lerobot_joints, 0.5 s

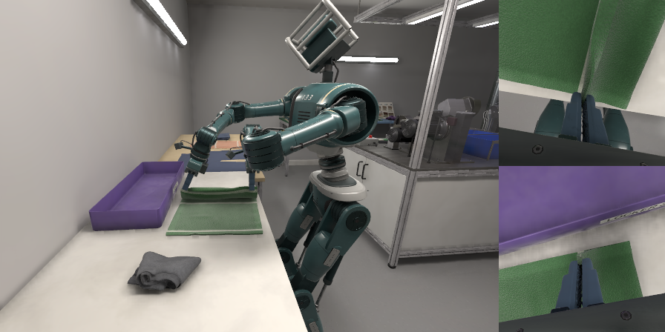R joints 85 3 -101 73 64 -73 80, 562 37 925, 41 -3 -91, -6 -100 1, 4. L joints 76 28 -92 124 75 -89 93, 313 57 923, 0 0 -100, -5 -100 0, 4. Torso joints 433. Base. Camera 426 918 1276, -11 -95 -30, -99 11 1
{"right_j1.pos": 85.2, "right_j2.pos": 3.0, "right_j3.pos": -101.1, "right_j4.pos": 72.7, "right_j5.pos": 64.1, "right_j6.pos": -72.5, "right_j7.pos": 80.3, "right_grip.pos": 3, "left_j1.pos": 76.1, "left_j2.pos": 28.1, "left_j3.pos": -92.4, "left_j4.pos": 123.6, "left_j5.pos": 74.8, "left_j6.pos": -89.4, "left_j7.pos": 92.9, "left_grip.pos": 4, "t1.pos": 432.9, "forward.pos": 0.0, "left.pos": 0.0, "turn_left.pos": 0.0}

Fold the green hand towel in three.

{"right_j1.pos": 80.2, "right_j2.pos": -2.8, "right_j3.pos": -102.4, "right_j4.pos": 64.1, "right_j5.pos": 61.3, "right_j6.pos": -69.3, "right_j7.pos": 79.7, "right_grip.pos": 36, "left_j1.pos": 71.8, "left_j2.pos": 32.7, "left_j3.pos": -96.3, "left_j4.pos": 123.0, "left_j5.pos": 68.3, "left_j6.pos": -85.2, "left_j7.pos": 89.1, "left_grip.pos": 37, "t1.pos": 432.8, "forward.pos": -0.1, "left.pos": 0.0, "turn_left.pos": 0.0}
